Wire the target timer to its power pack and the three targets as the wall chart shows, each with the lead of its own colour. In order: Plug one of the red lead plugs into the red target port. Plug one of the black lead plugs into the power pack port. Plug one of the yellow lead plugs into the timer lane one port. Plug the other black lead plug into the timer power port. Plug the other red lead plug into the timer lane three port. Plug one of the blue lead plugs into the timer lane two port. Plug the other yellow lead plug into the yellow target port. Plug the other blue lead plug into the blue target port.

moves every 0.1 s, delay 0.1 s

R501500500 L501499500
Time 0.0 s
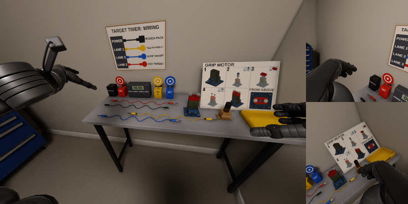C533 R556539288455555571586504551096t515488623i521606624m504606625r487607622l472604602e625535213 L428534348522560577578537449096t515512623i521394624m504394625r487393622l472396602e370544269 E528526

R501496499e500501503 L500495499
R500488498e499501509 L500488498e499491500
R500478498501500500500e497498512 L500478497501500500500e499484502
R500473498e496493511 L500472498e499481507
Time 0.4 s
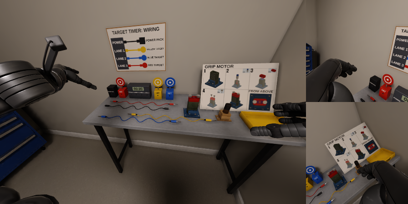C533 R556539288455555571586504551096t515488623i521606624m504606625r487607622l472604602e625538216 L428533349522560577578537449096t515512623i521394624m504394625r487393622l472396602e371546270 E528526

R500472499e496489507 L501471499e500480509
R501476500e496489505 L502476501e500480508
R502479502e496490504 L502479502e500480506
R503485502e497492501 L502484502e499478501
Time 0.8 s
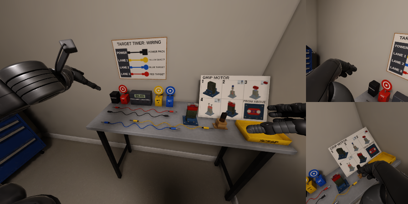C530 R559539293455554571586503551096t515488623i521606624m504606625r487607622l472604602e627545224 L431534354522559578578537449096t515512623i521394624m504394625r487393622l472396602e374549279 E528526

R502493502499500500500e498498502 L502492502499500500500e499484499
Le500493499
hold
hold
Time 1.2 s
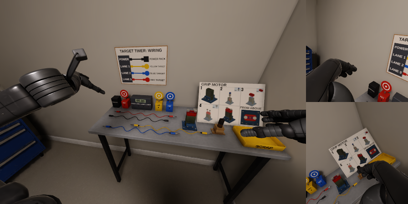C529 R561543297456555571586504551096t515488623i521606624m504606625r487607622l472604602e627550228 L433537358522560577578537449096t515512623i521394624m504394625r487393622l472396602e375549281 E528526

hold
hold
B500501501
B502506503
B504513506
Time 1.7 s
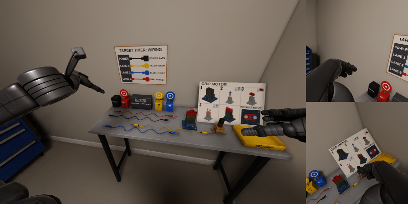C529 R561542296456555571586504551096t515488623i521606624m504606625r487607622l472604602e627549228 L433537358522560577578537449096t515512623i521394624m504394625r487393622l472396602e374549281 E528526

B507521509
B509529512
B512536515
B514542518
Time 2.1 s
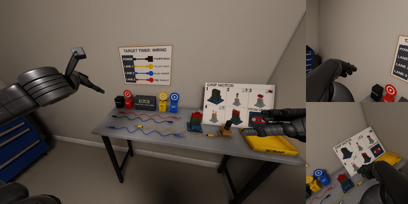C529 R560542296455555571586504551096t515488623i521606624m504606625r487607622l472604602e626549228 L433536358522560577578537449096t515512623i521394624m504394625r487393622l472396602e374549282 E528526

B515547521
L501500501 B516553523
B518558525
B519560526
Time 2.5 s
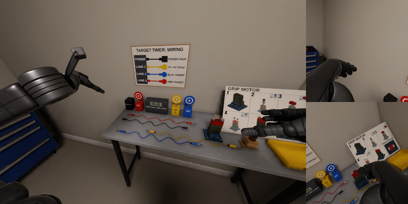C529 R560542296455555571586504551096t515488623i521606624m504606625r487607622l472604602e626549228 L433536358522560577578537449096t515512623i521394624m504394625r487393622l472396602e374549282 E528526

B519564528
B520566529
B520566529
B520566529
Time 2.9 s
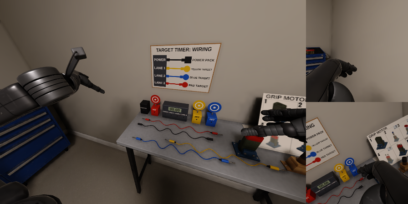C529 R561542296455555571586504551096t515488623i521606624m504606625r487607622l472604602e627549227 L433537357522560577578537449096t515512623i521394624m504394625r487393622l472396602e374549281 E528526

B520565528
B520564528
B519562527
B518558525
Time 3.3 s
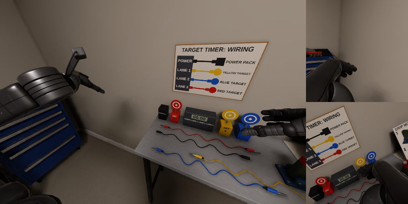C529 R561542296456555571586504551096t515488623i521606624m504606625r487607622l472604602e627549227 L433537357522560577578537449096t515512623i521394624m504394625r487393622l472396602e375549281 E528526

B517554523
B516549521
B514543519
B511536516
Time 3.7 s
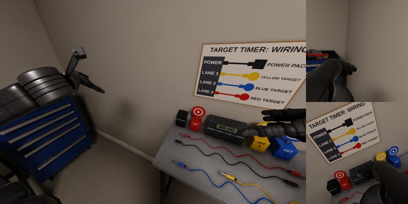C529 R561542296456555571586504551096t515488623i521606624m504606625r487607622l472604602e628549227 L433537357523560577578536449096t515512623i521394624m504394625r487393622l472396602e375549281 E528526

B509529513
B507522510
B505515507
B502508503
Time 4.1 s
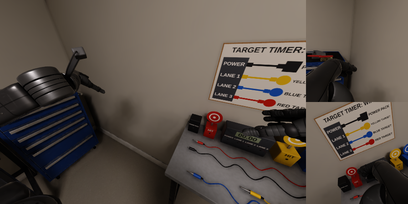C529 R561542296456555571586504551096t515488623i521606624m504606625r487607622l472604602e628549226 L433537357523560577578536449096t515512623i521394624m504394625r487393622l472396602e376549281 E528526

hold
hold
hold
hold
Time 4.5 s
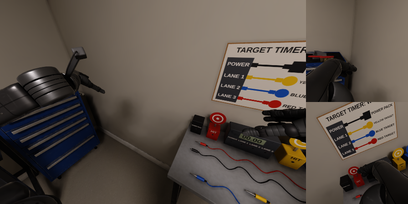C529 R561542296456555571586504551096t515488623i521606624m504606625r487607622l472604602e627549227 L433537357522560577578537449096t515512623i521394624m504394625r487393622l472396602e375549282 E528526

hold
hold
hold
hold
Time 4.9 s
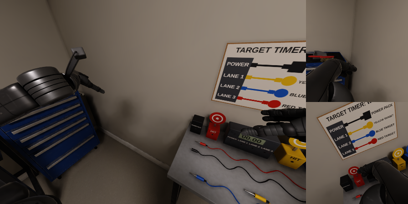C529 R560542296456555571586504551096t515488623i521606624m504606625r487607622l472604602e627549228 L433537357522560577578537449096t515512623i521394624m504394625r487393622l472396602e375549281 E528526

E496502
E476510
E446523
E417536
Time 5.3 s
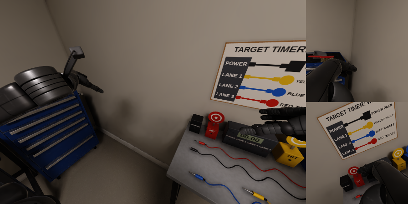C530 R559542298454555570585504553096t515488623i521606624m504606625r487607622l472604602e627549230 L430536356521560577579537451096t515512623i521394624m504394625r487393622l472396602e373548279 E527526

E404542
E412538
E440526
hold
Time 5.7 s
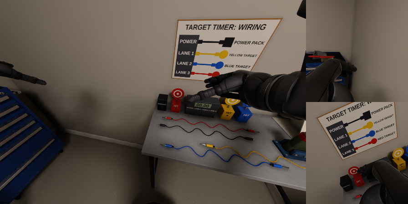C539 R531539315433555549561504579096t515488623i521606624m504606625r487607622l472604602e618546275 L390533325493560580591537481096t515512623i521394624m504394625r487393622l472396602e364545233 E506535

hold
hold
hold
hold
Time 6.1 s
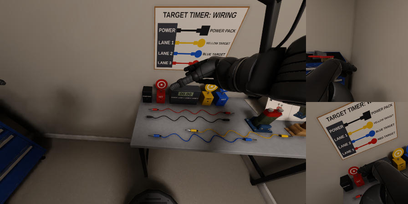C542 R521538318428555542552504585096t515488623i521606624m504606625r487607622l472604602e612545289 L380532313484560579593537491096t515512623i521394624m504394625r487393622l472396602e364544218 E500538

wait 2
Ri499500500m500495500r500499500
Ri497500500m500471496r500482501l500495503
Ri496500500m501447477r501452490l503467506
Ri495500500m502449460r502439461l507440489
Rm502471457r502459450l507445459
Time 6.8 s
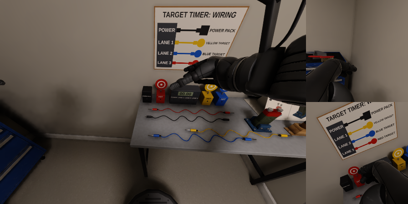C542 R521538318428555542552504585080t515488623i517605624m505561610r488568617l474580609e612545289 L380532313484560579593537491096t515512623i521394624m504394625r487393622l472396602e364544218 E500538

Rm501491473r501485464l502474455
Rm500499490r501498482l501496472
Rm500500497l500501491
Rr500501496l501500496
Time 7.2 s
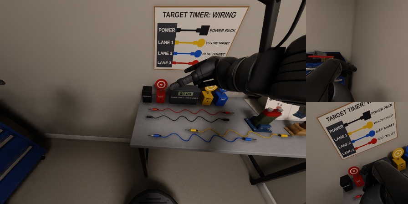C542 R521538318428555542552504585072t515488623i515605624m506544575r490540571l478539563e612545289 L380532313484560579593537491096t515512623i521394624m504394625r487393622l472396602e364544218 E500538

Rr500500498l500500498
Rr500500499
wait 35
R500506504499499499500t500505502i500489502
R500513510499497497500t500511502i500483500
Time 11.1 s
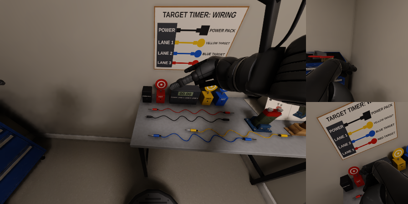C542 R521538318428555542552504585072t515488623i515605624m506544574r490540566l478539559e612545289 L380532313484560579593537491096t515512623i521394624m504394625r487393622l472396602e364544218 E500538

R499525518498494494500t500511501i500485496
R498534525497492491500t500510499i500489488
R497542530496491489500t500509495i501489484
R497545532496491489500t500510489i502490488
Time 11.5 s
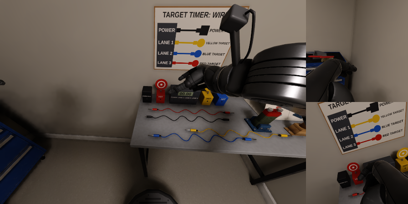C542 R520549326430563533544502590046t515502624i515583616m506544574r490540566l478539559e614551288 L380532313484560579593537491096t515512623i521394624m504394625r487393622l472396602e364544218 E500538

R497546532496491489500t500512484i501490495
R497546532496490488500t501510487i501491499
R496546532496490488500t501511493i500495500
R496546532496490488500t501510498i500497500
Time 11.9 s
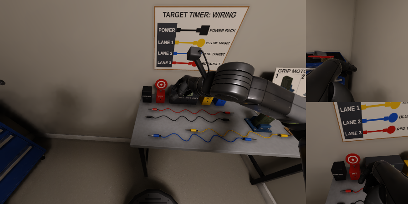C542 R519568338438576520532501595025t516517608i517570608m506544574r490540566l478539559e613559289 L380532313484560579593537491096t515512623i521394624m504394625r487393622l472396602e364544218 E500538

R496546532496490489500t500501499i501496499
R496546532496490489500t500505498i502489496m500500497r500501498l501501498
R495546531496491489500t500500499i500500501m500499500r500501500l501500500
R496546530496492490500t500503500i499504501m500500501r500500501
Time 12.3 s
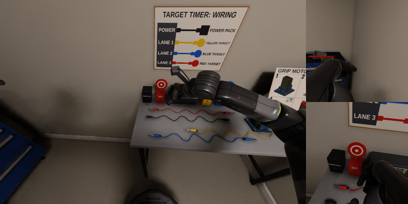C542 R517587350449586507519503598014t517524606i518562606m506544573r490540565l479539558e609565292 L380532313484560579593537491096t515512623i521394624m504394625r487393622l472396602e364544218 E500538

R497545527497494492500l500500501
R499543524499496495500
R500541520500498497500
R501538517
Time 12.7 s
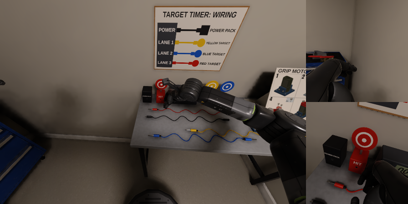C542 R516605360457590500511505599015t517526606i517568607m506544574r490540566l479539559e603571295 L380532313484560578593537491096t515512623i521394624m504394625r487393622l472396602e364544218 E500538

R500529512
R501519508
R501508504
hold
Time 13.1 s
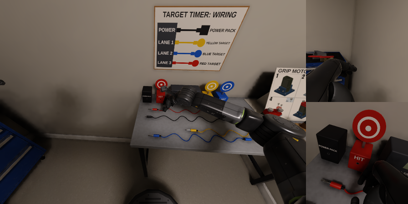C542 R516616365458591500511505599015t517526606i517568607m506544574r490540566l479539560e600576296 L380532313484560578593537491096t515512623i521394624m504394625r487393622l472396602e364544218 E500538

hold
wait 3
R502498499
hold
hold
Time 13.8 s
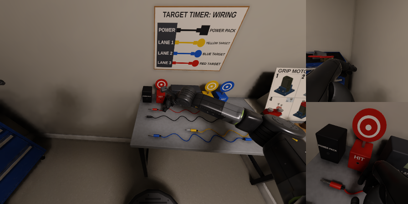C542 R516616365458591500511505599015t517526606i517568607m506544574r490540566l479539560e600576296 L380532313484560578593537491096t515512623i521394624m504394625r487393622l472396602e364544218 E500538

R501499500
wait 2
R495502502500501501500
R487507505500503501500
R477513509500506500500
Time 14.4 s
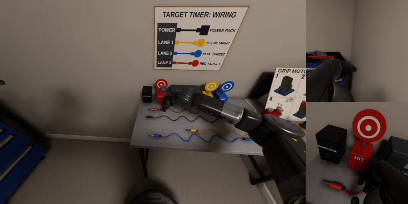C542 R514617366457590501513505599015t517526606i517568607m506544574r490540566l479539560e598577297 L380532313484560579593537491096t515512623i521394624m504394625r487393622l472396602e364544218 E500538

R472517512500507500500
R472519511500507500500
R478520508500506500500
R488519503500504500500
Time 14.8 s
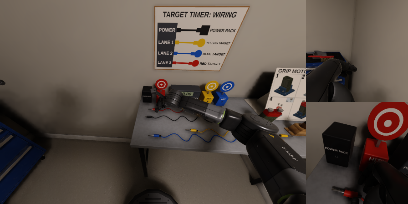C542 R504624370458591504522506597015t517526606i517568607m506544574r490540566l479539560e586581301 L380532313484560578593537491096t515512623i521394624m504394625r487393622l472396602e364544218 E500538

R496516500
R501511499
R502510498
R501510498t501500500i500501502
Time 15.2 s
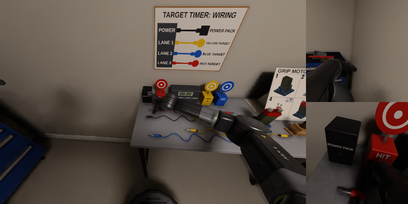C542 R502627371457590506523504597015t517526606i518567606m506544574r490540566l479539560e585583302 L380532313484560579593537491096t515512623i521394624m504394625r487393622l472396602e364544219 E500538

Ri499501502
Rt500503499i499499501m500500499r500500499l500500499
Rt500506499i500497500m500500497r500500497l500500497
Rl501500497
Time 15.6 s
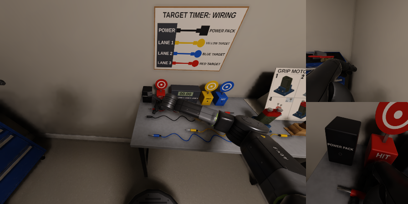C542 R502628371458590506523504597014t518527606i518567605m506544573r490540566l479539559e585583302 L380532313484560579593537491096t515512623i521394624m504394625r487393622l472396602e364544218 E500538

Rm500500497r500500497
Rm500500497r500500497l501501498
Rt499500500i499500502m500500497r500500497l500500498
R502508497t500501500i500499502m500500497r500500497l500500498 L501499501
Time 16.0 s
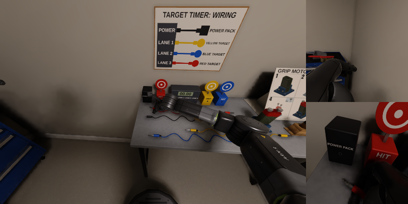C542 R502628371458590506523504597009t518531605i518565605m506544569r490540562l479540555e585584302 L380532313484560579593537491096t515512623i521394624m504394625r487393622l472396602e364544218 E500538

R502506495t500504499i500495501m500500497l500501498
R503505494t500507498i501493500m500500497r500501498l500501498
R502504495t500507498i500494499m500500497r500501498l500501498
Rt500506499i500495500m500501498r500501498
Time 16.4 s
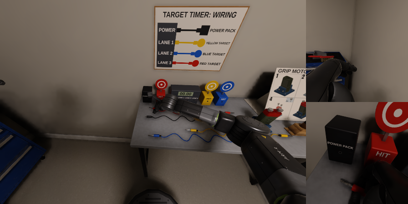C542 R503628370458590506523505597002t518535604i519560604m506544565r490541559l479540553e585584301 L380532313484560579593537491096t515512623i521394624m504394625r487393622l472396602e364544218 E500538

Rl500501499
Ri501495500m500501499r499501498l500501499
Rt501505498i501494499
Rt501506498i501493499r500501499
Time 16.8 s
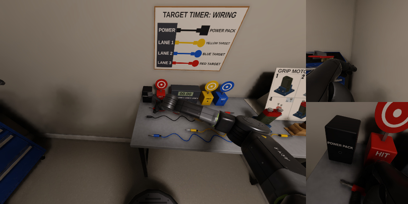C542 R503628370458590506523505597002t518536605i519560605m506545563r490542557l478542551e585583301 L380532313484560579593537491096t515512623i521394624m504394625r487393622l472396602e364544218 E500538

Rr500502499
R501503498
R501500497
R501494497498502500500t501507497i501492497
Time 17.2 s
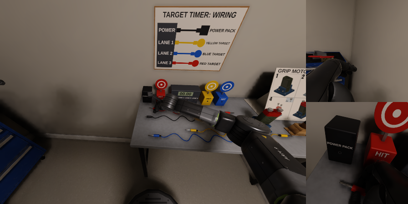C542 R503627370458590505523505597001t518536605i519560606m506545563r490543556l478542551e585583301 L380532313484560579593537491096t515512623i521394624m504394625r487393622l472396602e364544218 E500538

R502488497498504500500
R502483496499508502500t500506497i501493497
R503484493498512502500t500503499i501496499
R504487491497516503500i500497499
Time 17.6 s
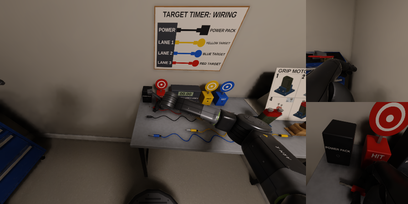C542 R503623368457590507531507595001t518536605i518559607m506545563r490543556l478542551e585582302 L380532312484560578593537491096t515512623i521394624m504394625r487393622l472396602e364544218 E500538

R504489491496518503500t501503499
R504491490496519503500i501496498
R504491490496519503500t501505498i501495497
R504491489496519503500t501503499i501496498
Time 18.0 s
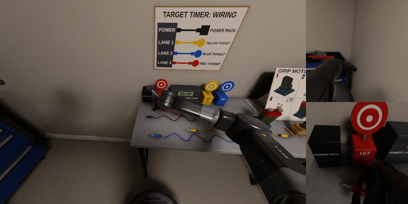C542 R504619365456589513553514584002t518536606i518559607m506545563r490543556l478542551e584582302 L380532313484560579593537491096t515512623i521394624m504394625r487393622l472396602e364544218 E500538

R506492490496519503500
R506493489496519504500
R507494490496519504500t501505498i501495498e494498503
R507495491496519503500t500503498i500497498e494492505
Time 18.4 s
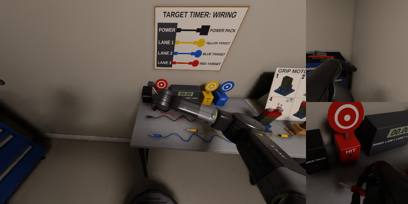C542 R506616361456587520572521566002t518535606i519559607m506545563r490543556l478542551e581582303 L380532313484560579593537491096t515512623i521394624m504394625r487393622l472396602e364544218 E500538

R508496494496520503500t500504499i500496498e495487506
R508500497496520503500t500503499i500497498r500500501e494487506
R509502502496519503500m500499501e494488505
R509504504496518503500e494488505
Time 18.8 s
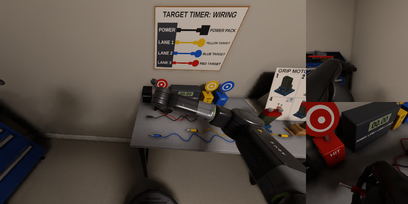C542 R509615359458587528586527544002t517535606i518559607m506545563r490543556l478542551e579578305 L380532312484560579593537491096t515512623i521394624m504394625r487393622l472396602e364544218 E500538

R509504506497518503500e493491504
R508505504497515502500
R506502503498510502500
R503501501499505501500
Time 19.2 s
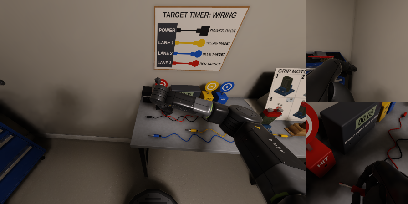C542 R513618362462587533592532522002t517535606i518559607m506544564r490543557l478542551e577575307 L380532313484560579593537491096t515512623i521394624m504394625r487393622l472396602e364544218 E500538

hold
hold
R501499501500501500500
R501500503500503500500
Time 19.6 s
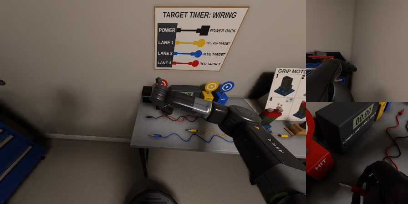C542 R513618362463586534593532519002t517535606i518559607m506544564r490543557l478542551e576576307 L380532313484560578593537491096t515512623i521394624m504394625r487393622l472396602e364544218 E500538

R500501507499506500500e492494504
R500502512499511500500e486490506
R500503517500514500500e481491506
R500503519500514500500e479490506
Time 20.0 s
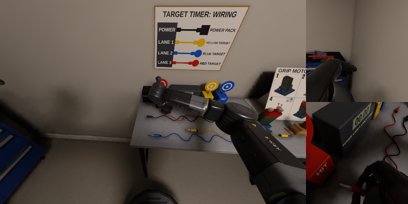C542 R513618366467587537594532509002t517535606i518559607m506544564r490543557l478542551e573573308 L380532312484560578593537491096t515512623i521394624m504394625r487393622l472396602e364544218 E500538

R500503518500511500500e481489505
R501500514500506500500e487491503
R502499509e493495501
hold
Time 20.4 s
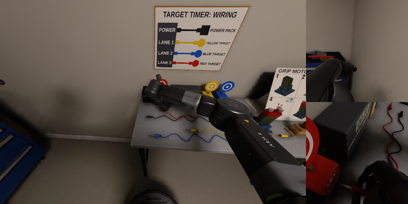C542 R513620373472587540595532497002t517535606i518559607m506544564r490543557l478542551e566570310 L380532313484560578593537491096t515512623i521394624m504394625r487393622l472396602e364544218 E500538

R501499501
hold
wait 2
R501499500
R501498502
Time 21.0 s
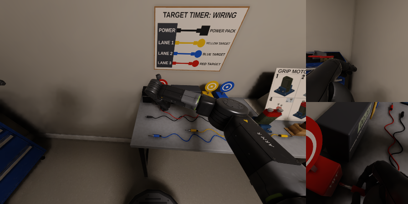C542 R513620373472587541595532497002t517535606i518559607m506544564r490543557l478542551e566570310 L380532313484560578593537491096t515512623i521394624m504394625r487393622l472396602e364544218 E500538

R501498504
R501498505
R501499506
R501499506
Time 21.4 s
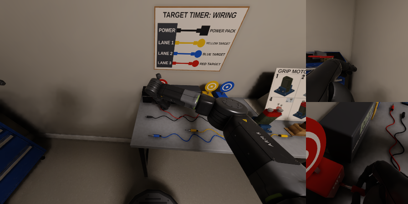C542 R513620375472587540595532497002t517535606i518559607m506544564r490543557l478542551e565569310 L380532313484560578593537491096t515512623i521394624m504394625r487393622l472396602e364544218 E500538

R501499506t502504499i501496498
R500499506t502503499
R501499505t502504499
R501499503t501505498i501495497m500501499r500500499
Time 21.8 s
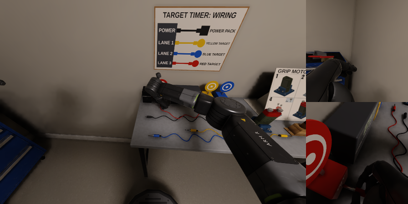C542 R513619378472587541595532497002t518535606i519559607m506544564r490543557l478542551e563569311 L380532313484560579593537491096t515512623i521394624m504394625r487393622l472396602e364544218 E500538

Rt501506498i501494497
Rt501507497i501493496
Ri502492496
R501500501t502510495i502490494
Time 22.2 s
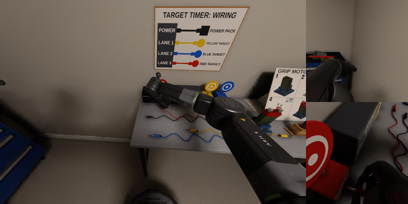C542 R513619378472587541595532497002t518536606i518559607m506545563r490543556l478542551e563569311 L380532313484560579593537491096t515512623i521394624m504394625r487393622l472396602e364544218 E500538

R501500503t503517490i503484489m500499501r500500501
R501499505t504521487i504481486
R502499507r499500500
R502499509i504480486m500500499
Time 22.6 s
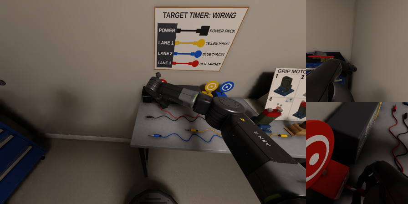C542 R513619378472587540595532497001t517536606i518559607m506544564r490543557l478542551e562569311 L380532313484560579593537491096t515512623i521394624m504394625r487393622l472396602e364544218 E500538

R502500511r500500499
R502500512t505520488
R501501510i504483489
R501501508t504514494
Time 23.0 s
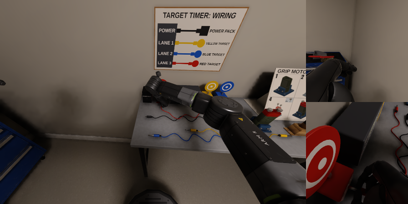C542 R513619382472587541595532497000t517540603i519557606m506545563r490543556l478542551e561568311 L380532313484560579593537491096t515512623i521394624m504394625r487393622l472396602e364544218 E500538

R502499506t503510496i503488492m500501499r500501499l500500499
R502499507t502509496i502490493
R502499508t503512494i503488492
R501500508t503514492i502486490
